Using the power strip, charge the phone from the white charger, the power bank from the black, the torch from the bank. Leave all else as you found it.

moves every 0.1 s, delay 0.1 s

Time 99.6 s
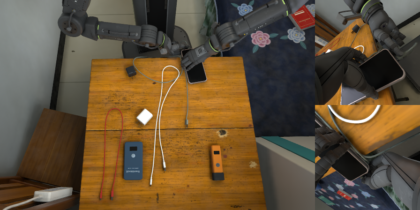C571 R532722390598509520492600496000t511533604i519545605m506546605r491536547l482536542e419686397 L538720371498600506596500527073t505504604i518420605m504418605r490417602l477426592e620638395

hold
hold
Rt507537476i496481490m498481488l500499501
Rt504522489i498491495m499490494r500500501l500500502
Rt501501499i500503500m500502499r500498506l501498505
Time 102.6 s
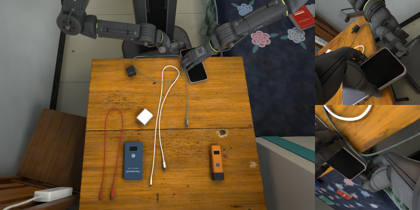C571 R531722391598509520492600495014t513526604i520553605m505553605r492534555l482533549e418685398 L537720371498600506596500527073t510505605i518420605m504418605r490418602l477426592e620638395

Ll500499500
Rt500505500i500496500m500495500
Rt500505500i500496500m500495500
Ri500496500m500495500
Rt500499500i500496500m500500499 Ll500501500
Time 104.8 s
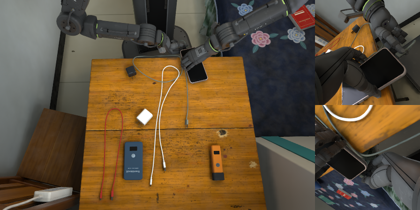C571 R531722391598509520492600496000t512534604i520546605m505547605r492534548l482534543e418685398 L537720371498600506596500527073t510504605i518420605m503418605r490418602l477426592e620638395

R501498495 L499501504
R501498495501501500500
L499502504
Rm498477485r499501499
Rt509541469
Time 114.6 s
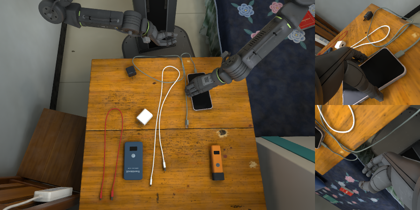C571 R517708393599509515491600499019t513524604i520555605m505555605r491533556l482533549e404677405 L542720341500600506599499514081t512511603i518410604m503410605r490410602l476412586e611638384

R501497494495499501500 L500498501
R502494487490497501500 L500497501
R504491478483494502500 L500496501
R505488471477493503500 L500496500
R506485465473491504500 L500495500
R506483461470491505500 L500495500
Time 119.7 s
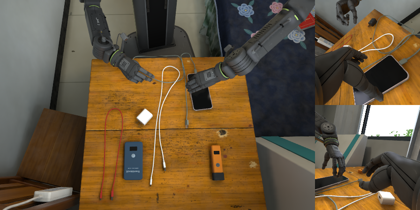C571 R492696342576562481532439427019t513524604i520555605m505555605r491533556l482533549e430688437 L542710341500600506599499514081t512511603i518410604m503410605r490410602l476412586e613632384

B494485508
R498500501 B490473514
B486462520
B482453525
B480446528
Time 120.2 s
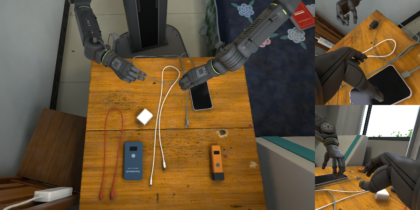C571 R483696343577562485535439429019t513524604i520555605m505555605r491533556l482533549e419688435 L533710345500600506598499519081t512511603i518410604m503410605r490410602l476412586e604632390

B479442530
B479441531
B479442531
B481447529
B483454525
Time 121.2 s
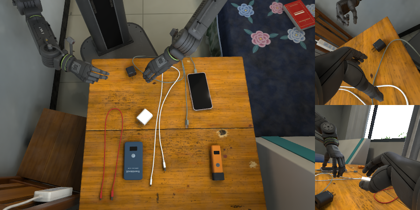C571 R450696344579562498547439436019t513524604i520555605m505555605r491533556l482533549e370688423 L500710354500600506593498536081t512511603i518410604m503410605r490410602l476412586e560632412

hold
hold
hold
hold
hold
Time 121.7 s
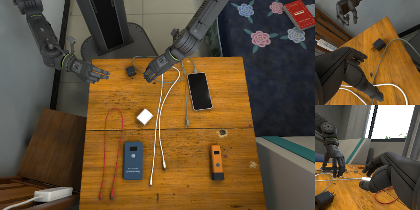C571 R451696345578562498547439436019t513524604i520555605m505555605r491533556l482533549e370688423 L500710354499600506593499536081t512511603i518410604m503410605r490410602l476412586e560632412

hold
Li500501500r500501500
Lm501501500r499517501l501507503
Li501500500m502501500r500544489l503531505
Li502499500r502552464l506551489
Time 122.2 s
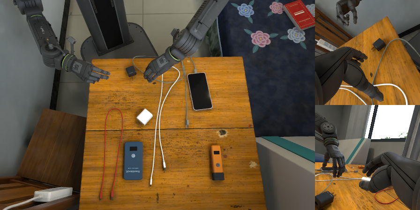C571 R451696345578562498547439436019t513524604i520555605m505555605r491533556l482533549e370688423 L500710354499600506593499536081t512511603i518411604m504410605r489422603l477417588e560632412

Lr502534456l505545465
Lr502512469l505521464
Ll501502478
Lr500500498l500500491
L500499500500499500500t500493501i500503501m500504500r500499497l500500495
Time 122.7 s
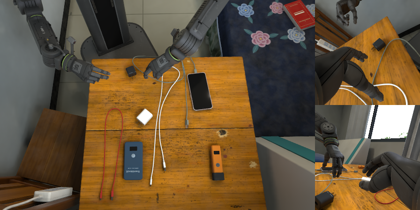C571 R451696345578562498547439436019t513524604i520555605m505555605r491533556l482533549e370688423 L500710354499600506593499536081t512511603i520410604m505410605r492467559l482467555e560632412

L502499496500495501500t500488501i500508501m500510500
L504498492499489502500t500488501i500511501m500513501l500500499
L508498486499482503500t500488500i500512500m500513500r500500499
L510498481499475504500t500488500i500511500m500512500
L513497477498471505500t500487500i500511500m500512500
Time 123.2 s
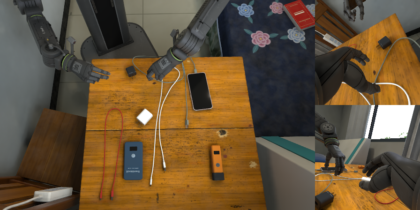C571 R451696345578562498547439436019t513524604i520555605m505555605r491533556l482533549e370688423 L502709351496600505588501547057t512495605i520424605m505426605r492466556l482467550e561632413

L514497474498468506500t500494500i500512500m500512500e500486496
L515497473498466505500t500495500i500510500m500505500e498482492
L514496473498465505500t500497500i500505500m500504500e498484493
L513496474498466506500t500497500i500503500e499498498
L512495474498466507500t501496499i500503499m500502499
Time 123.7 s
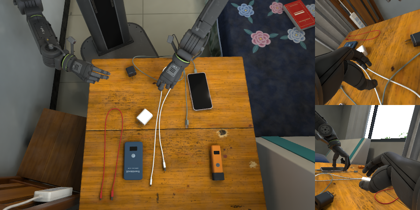C571 R451696345578562498547439436019t513524604i520555605m505555605r491533556l482533549e370688423 L507709341489599500562506578034t512485605i520438605m505437605r492466556l482467550e561628412

L513496473498466507500t502483496i499510498m500509497r500500498l500500498
L514496472497465506500t500496500i500502500m500502500r500500499l501500500
L516496472497464505500t499503501i500497501m500498501l500500501
L517496473497464505500t499508502r500500501l500500501
L516497474497464506500
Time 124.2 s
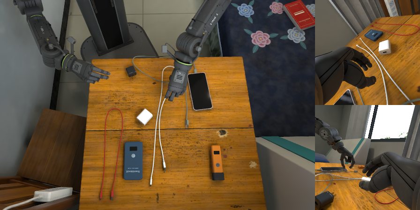C571 R451696345578562498547439436019t513524604i520555605m505555605r491533556l482533549e370688423 L512707329482598491514512598025t513479604i520441605m505441605r492466555l482467550e560638415

L515498477498464506500e488529498
L514500482498464506500e487526496
L512501486498464505500e486524495
L511503490498464505500e485523495
L510504492498465505500
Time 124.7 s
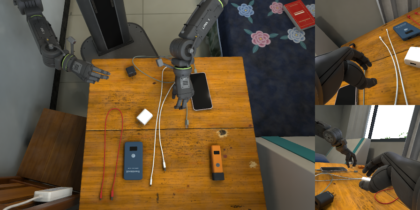C571 R451696345578562498547439436019t513524604i520555605m505555605r491533556l482533549e370688423 L517707320481596479466513593030t512482605i520440606m505440605r492466556l482467550e556649415

L510505494498465505500
L510506494498465505500
L510506495498464505500e480513485
L510506495498464506500e480510483
L510505494498465506500
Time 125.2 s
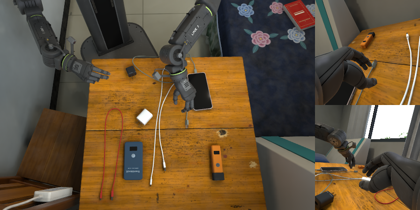C571 R451696345578562498547439436019t513524604i520555605m505555605r491533556l482533549e370688423 L521709317486594470429511569030t512482605i520440606m505439605r492466556l482467550e549657411

L509505494499465506500
L508506494499465505500e475503476
L506506494499466506500e482478465
L507505495499468505500e486460459
L509503495499470504500e486456462
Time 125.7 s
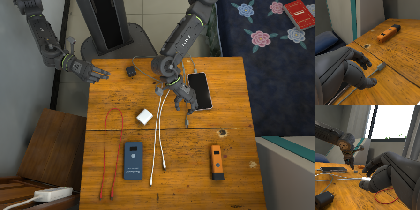C571 R451696345578562498547439436019t513524604i520555605m505555605r491533556l482533549e370688423 L525712314494593462403504524030t512482605i520440606m505439605r492466556l482467550e541658402

L510501497499475503500e485465469
L509499497499480502500e485477478
Le490487487
L502499500500494501500
hold
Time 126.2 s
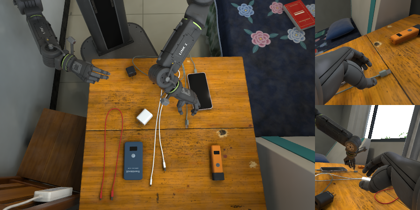C571 R451696344578562498547439436019t513524604i520555605m505555605r491533556l482533549e370688423 L528713312502592461400500495030t512482605i520440606m505439605r492466556l482467550e535646391

hold
hold
L500503495500502500500
L501507489500504500500
L501512484500506500500
L501515483500506500500
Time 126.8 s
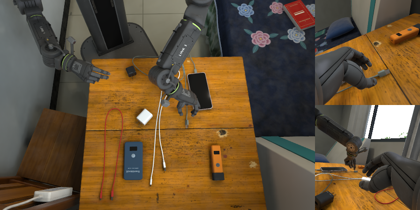C571 R451696345578562498547439436019t513524604i520555605m505555605r491533556l482533549e370688423 L528714311502592461400500495030t512482605i520440606m505439605r492466556l482467550e534646390

L500516487500505500500
L500515492
L500510497
hold
L500502501
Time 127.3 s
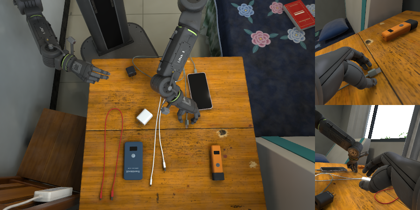C571 R451696344578562498547439436019t513524604i520555605m505555605r491533556l482533549e370688423 L528720305499592461400500501030t512482605i520440606m505440605r492466556l482467550e528649388

hold
Lm501500501
hold
Lt500493500i500506500m500503501
Lt500494500m500504501
Lt500494500i500506500
Lt500495500i500506500m500504501
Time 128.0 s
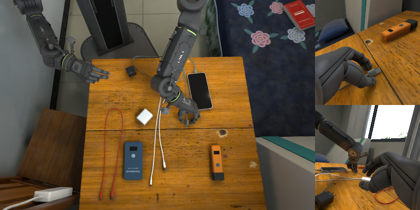C571 R451696345578562498547439436019t513524604i520555605m505555605r491533556l482533549e370688423 L529720305500592461400500501022t512477605i520444606m506441605r492466556l482467550e528649388

Lt500495500i500506500m499505500
Lt500495500i500506500m499505500
Lt500495500i500506500m499505500
Lt500499499i500502499m500505500
Lt500500499m500505500
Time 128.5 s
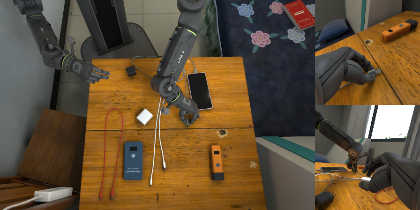C571 R451696345578562498547439436019t513524604i520555605m505555605r491533556l482533549e370688423 L529720305500592461400500501011t513472605i520451606m505445605r492466556l482467550e528649388

Lm500505500
Lm500505500
hold
Lm500504500
Lm500504500
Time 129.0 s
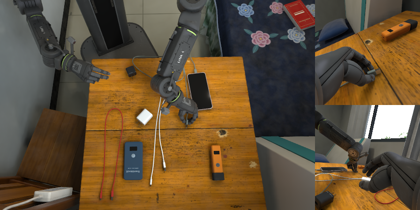C571 R451696345578562498547439436019t513524604i520555605m505555605r491533556l482533549e370688423 L529720305500592461400500502008t512472604i520452605m506452605r492466556l482467550e528649388

Li500499500m500504500
Lt501491498i499503499m499503499
Lt503474489i498512496m498510495r500500498l500500498
Lt506462477i496519491m498517489
Lt506461474i496520489m499519488r500500497l501500498
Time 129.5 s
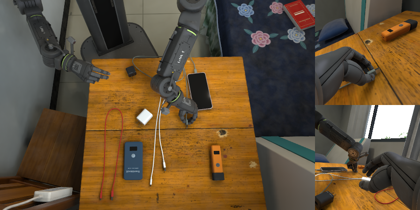C571 R451696345578562498547439436019t513524604i520555605m505555605r491533556l482533549e370688423 L529720305500592461400500502004t513470604i520453605m505455605r492466555l482467550e528649388

Li495521488m499520487l501499498
Lr500500498
Lr500500498l500500498
Lr500500498l500500498
hold
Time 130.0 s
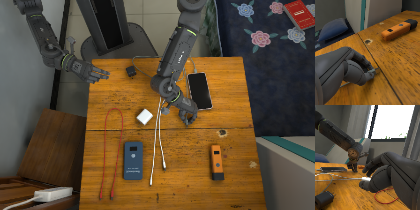C571 R451696345578562498547439436019t513524604i520555605m505555605r491533556l482533549e370688423 L528720305499592461400500502002t513468603i519454605m505455604r492466552l483466546e528649388

Lr500500498l500500498
Re482494489
Re464486477
Re452479466 Lr500499498l500499499
Re451475460
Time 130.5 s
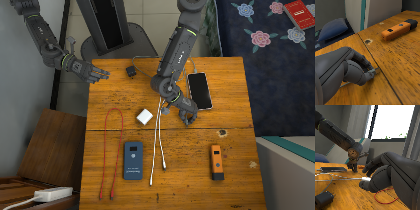C571 R451696345578562498547439436019t513524604i520555605m505555605r491533556l482533549e365687421 L528720305499592461400500502002t513468603i519454605m505455604r492466549l482467544e528649388

Re455472457
Re461471456
R502499501t500498500i500502500m500502500e467470452 L500500501t505463475r499499499l500499499
R508499498499500502500t500492500i500508500m500508500e467454419 L500492501
R512498492498500505500t500487500i500513500m500513500e476441396 L500482503500500501500
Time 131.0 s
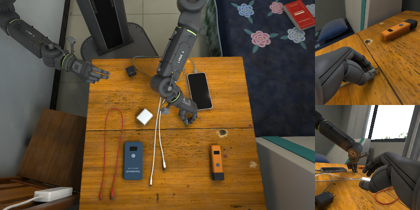C571 R451696344579562498547439436019t513524604i520555605m505555605r491533556l482533549e348676404 L528720305499592461400500502002t513468603i519454605m505455604r492465547l482466543e528649388

R514499483497502510500t500484500i500516500m500516500 L497474512499499506500t505464477i496520489m498519488r500499500
R515502476496504515500t500485500i500514500m500514500 L493471525499497512500t503471484i497517492m499515491e538480517
R519503470495505520500i500509500 L488474542497495520500t504469482i497517491m498516490e549476526
R525504467495504524500 L485479554497494525500t505466479i496519490m498518489e553479535
R530503465495504525500 L482484562497493529500t506463475i496522488m498520487e553487545
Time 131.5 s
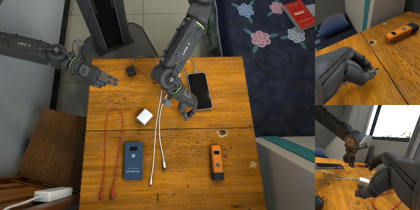C571 R458695339573569495551441437057t512505605i520574606m506574606r491533556l482533549e345657367 L527713309493591460400493500002t512468603i519454605m505454605r492464547l482465542e539644392

R533502465494503526500 L481486565497492531500e549495552
R534501466494503526500 L480487566497492532500e544500557
R534501468494502526500 L479488567497492532500i495520489e538506562
R532503471494503525500 L479491567497493532500
R529505474493503525500 L479495567496493532500
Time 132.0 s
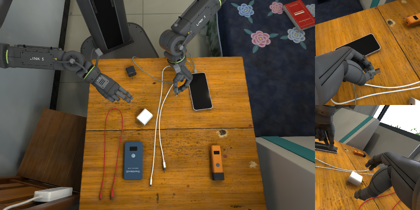C571 R470698323543589485566458438062t512502605i520576606m506576605r491533556l482533549e362652346 L518706336460579452413451491001t512468603i520454605m506454605r492464547l482465542e558641412

R525508479493503525500 L479501566496492533500
R521510483493503525500 L478507566496492533500
R518512486493504524500 L478512566496492532500
R516513487493504524500 L478515566496493532500
R514514489493504523500 L478517565496493532500e500506571
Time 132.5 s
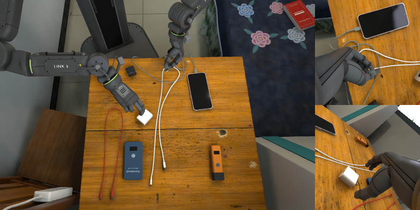C571 R479702313510596475575477438062t512502605i520576606m506576605r491533556l482533549e383649336 L509706361437553443444418487001t512468603i520455605m506454605r492464547l482465542e567645440

R514513489494503522500e548497494 L477517565497493531500e496504568
R512512491494503520500e544497496 L479516561497493529500e493501560
R511510492495503517500 L481514555497494526500e493497548
R508508494496502514500 L484512545497495522500e493497536
R506506495497502511500 L487509535498496517500e494498524
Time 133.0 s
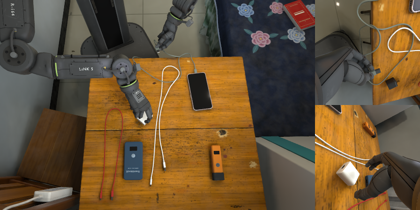C571 R484707308480593468576494435062t512502605i520576606m506576605r491533556l482533549e401648334 L500712385427521435483402487001t512468603i520455605m506454605r492464547l482465542e566646465

R503504497498501507500 L492506522498497510500t506465478i495519490
Lt505471485i496515493m498517490
Lt504473486i496514493m498516491
L498500501500500501500
Lm499515491
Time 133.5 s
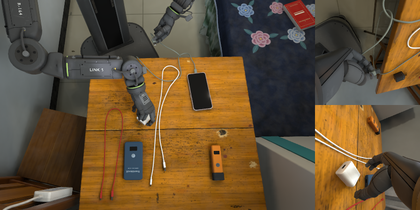C571 R485709307470589466575500434062t512502605i520576606m506576605r491533556l482533549e407648334 L497714394428509431498401489002t512469604i519454605m505454605r492464547l482465542e564646472

hold
hold
hold
hold
hold
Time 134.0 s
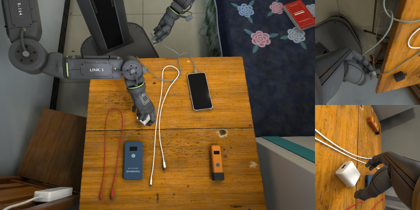C571 R485709307470589466575500434062t512502605i520576606m506576605r491533556l482533549e407648334 L497714394428508432499401489002t511469604i519454605m504455605r492464547l482465542e564646472

L498499501
hold
hold
hold
R502505504
R506511507 L499500500
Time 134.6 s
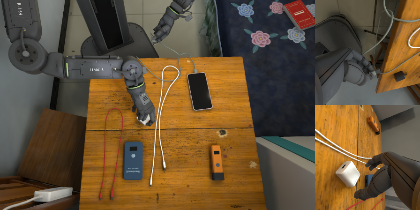C571 R485709307470589466575500434062t512502605i520576606m506576605r491533556l482533549e407648334 L497714395428508432499401489002t511469604i519454605m504455605r492464547l482465542e564646472

R507517508 Lt505470484i498515493
R505521507
R503521505
R501519503
R500513502
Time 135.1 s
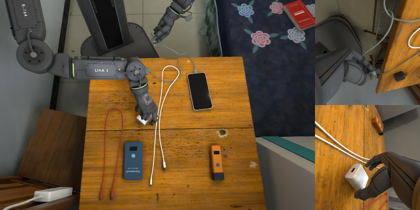C571 R487716309470589466575500434062t512502605i520576606m506576605r491533556l482533549e410652336 L497714394428508432499401489002t512469604i518454605m504455605r492464547l482465542e564646472

R499507500
hold
hold
hold
hold
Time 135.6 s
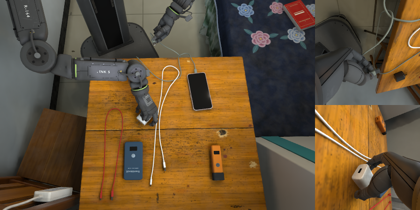C571 R487719309470589466575500434062t512502605i520576606m506576605r491533556l482533549e411654337 L497714394428508432499401489002t512469604i518454605m504455605r492464547l482465542e564646472

Rt500505500i500496500m500495500l501499501
hold
R499499501t500505500i500496500m500495500
Rt500504500i500496500m500495500
Rt500504500i500496500m500495500
Rt500504500i500496500m500495500
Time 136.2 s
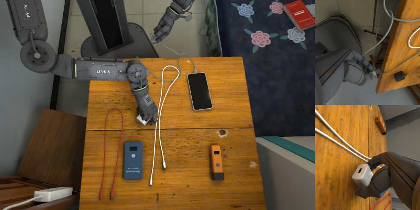C571 R487719309470589466575500434050t513508605i520571606m505569606r491533556l482532550e411654337 L497714394428508432499401489002t512469604i518454605m504455605r492464547l482465542e564646472

Rt500504500i500495500m500495500
Rt500504500i500495500m500494500
Rt500504500i500495500m500494500
Rt500499500i500494500m500500499
Ri500494500
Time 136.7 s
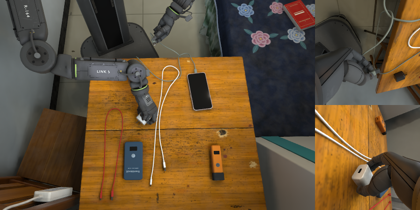C571 R487719309470589466575500434040t513511605i520564606m505563606r491533556l482532550e411654337 L497714394428508432499401489002t512469604i518454605m504455605r492464547l482465542e564646472

Rt500509499i500496499m500494498l500500499
Rt502528494i499490497m499486496r500500498l500500498
Rt504542485i498483494m499480493r500500497
Rt505544482i498480494m499479492l501500498
Ri498478493m499478491r500500497l501500498
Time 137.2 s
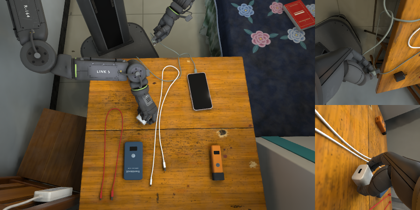C571 R487719309470589466575500434036t513513604i520562605m505562605r492533553l482533548e411654337 L497714394428508432499401489002t512469604i518454605m504455605r492464547l482465542e564646472

Rt505543482
Ri497478493m500477491r500500498l500500498
Rr500500498l500500498
hold
R499498500r500500498l500501498
R499489500 L499499502500500499500
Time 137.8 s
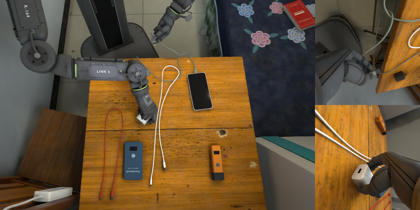C571 R487719309470589466575500434035t513513605i520561605m507561605r492533550l482533545e411654337 L497714394428508432499401489002t512469604i518454605m504455605r492464547l482465542e564646472

R500480503500499500500 L499499504500500498500
R503476515500493500500r500501499l500501499e496487493 L499500506500500496500
R507478530500486500500 L499500508500500496500
R512485546500478500500 L500500509500500495500
R515492556500472500500 L500500509500500495500
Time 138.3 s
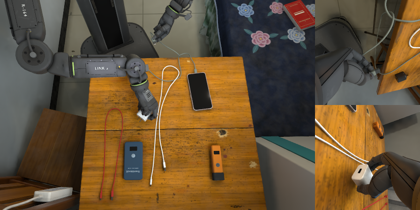C571 R488714312471589465578500437035t513513605i520561605m507561605r492533549l482534544e410651336 L497714396428510432496401489002t512469604i518454605m504455605r492464547l482465542e564645474

R516497562500469500500r500501499l500501499 L500502509500500494500e496501510
R516500564500468500500 L501503507501500494500e495503510
R517501566501467500500 L502505503501500495500
R517501566501467500500e511499501 L503506497500500496500
R517501566501467500500r500501499e515498502 L503507494
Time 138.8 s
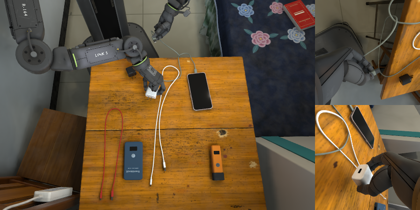C571 R496711336489589455597500475035t513513605i520561605m507561605r492535547l482535542e410651336 L498715399429516432488401488002t512469604i518454605m504455605r492464547l482465542e563646477

R517501565501467500500e518497502 L503507492e496510498
R517500564501467500500e520498504 L503506492e496510499
R515501562501469499500e522499505 L502506493
R510507554501475499500 L502505493
R504514544501483500500 L502504494
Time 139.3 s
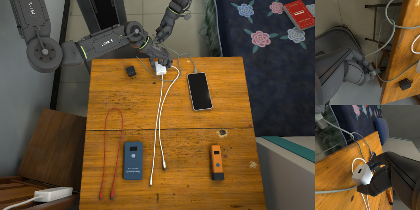C571 R504712362509589455598500520035t513513605i520561605m507561605r492535547l482535542e417650337 L499718396429518432486402489002t512469604i518454605m504455605r492464547l482465542e561649477

R500520529500490500500 L501503494
R498521517 L501502496
R498515509 L500502497
R499508504
hold
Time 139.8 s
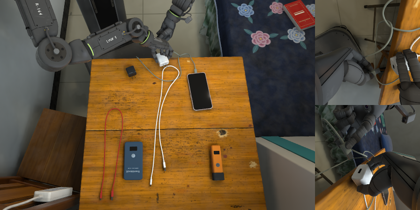C571 R506718374516589457594500535035t513513605i520561605m507561605r492535547l482535542e421655340 L500720394429518432487402489002t512469604i518454605m504455605r492464547l482465542e561651475

hold
hold
L500499497500499499500
L501499493499498498500
L501499489498497498500e493511503
L502499487498496497500e491514503
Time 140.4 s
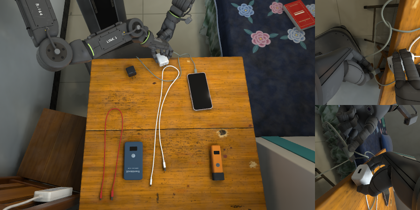C571 R506719374516589458593500536035t513513605i520561605m507561605r492535547l482535542e421656340 L500720393430518431486402489002t512469604i518454605m504455605r492464547l482465542e561652475

L502499488e491514504
Rt506543481i497479494m497477490r499501500 L501499490499497498500e492512503
L501499493e495508502
L500500497499498499500e497504501
L500500499e499502500
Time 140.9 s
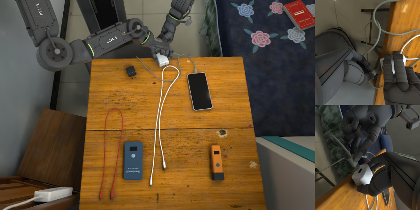C571 R506719374516589458593500536035t514514604i519562605m502561605r491536547l482535542e421656340 L501720388433518428484402490002t512469604i518454605m504455605r492464547l482465542e558656476

Rt504542482i499477493
hold
hold
L500499500500502499500
Rt502542482 L501499499501503499500e501499498
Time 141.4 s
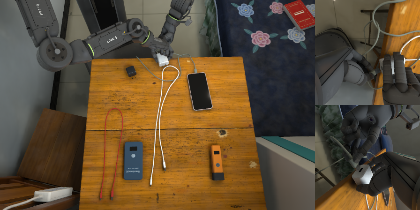C571 R506719374516589458593500536035t514514604i518563605m501561605r491536547l481535542e421656340 L502720388434518427483402491002t512469604i518454605m504455605r492464547l482465542e558657477

L503499499501505498500e501499498
L504498498501505498500
L503499499501505498500
L503499498500504498500
Rt501542482 L501499499500503499500
